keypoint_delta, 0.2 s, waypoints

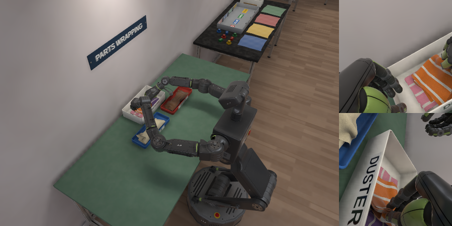R -179 1330 1383, -38 90 23, -68 -9 -73, 0, tips 15 38 126, 21 53 126, 4 50 126, -13 47 122, -28 49 109. L -227 1239 1225, 11 96 26, 82 6 -57, 16, tips 15 -31 125, 21 -62 125, 4 -63 125, -13 -63 122, -28 -65 110. Base. Camera 1407, -1 73 69, 100 1 0

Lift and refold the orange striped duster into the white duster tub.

R499495502504502496503502497t502523491i498486495m500495497r500500500l500501500 L500500500504500498497500503t500500499i500501500m500500500r500500500l500500500 B500500500
